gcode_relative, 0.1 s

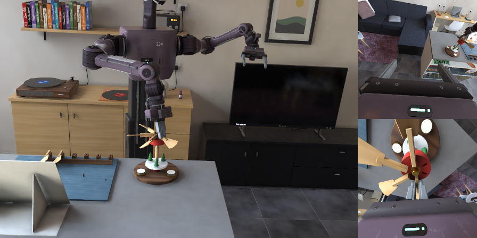R 627 -93 205, 35 9 -93, -27 96 0, 7. L 274 552 420, 79 -30 -53, -32 -95 5, 110. Base. Camera 2029 -567 855, -87 34 -36, 34 94 5

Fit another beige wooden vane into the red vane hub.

T1 G91 G1 X0.0 Y0.0 Z0.0 A0.0 B0.0 C0.0 S26.0
